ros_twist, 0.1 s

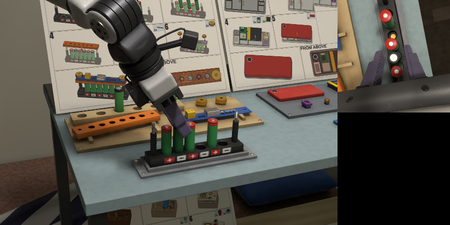R 714 -72 78, 48 -10 -87, -20 -98 0, 34. Base. Camera 297 -695 438, 49 77 -41, 85 -53 1

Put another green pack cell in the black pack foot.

twist: {linear: {x: 0.008, y: 0.026, z: 0.148}, angular: {x: 0.00, y: 0.00, z: 0.00}}
gripper: {position: 0.037}
cmd_vel: {linear: {x: 0.000, y: 0.000}, angular: {z: 0.00}}
